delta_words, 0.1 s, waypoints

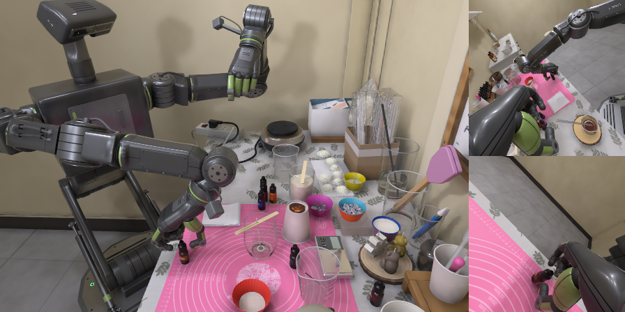R -152 514 502, 0 100 0, -100 0 -9, 20, tips 17 22 106, 17 72 108, 6 43 71, -10 41 61, -22 40 55. L -21 287 824, -20 98 5, 21 -1 98, 20, tips 17 -22 107, 17 -72 108, 7 -44 74, -10 -41 66, -22 -39 59. Camera 550, -3 49 87, 100 7 0

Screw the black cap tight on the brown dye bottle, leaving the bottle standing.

R left 1 down 2 near 1 ccw 16 open 1t500499499i500501500m500500503r500499504l500500502 L right 0 tipaway 0 close 1t500500499i500500500m500500500r500500500l500500500
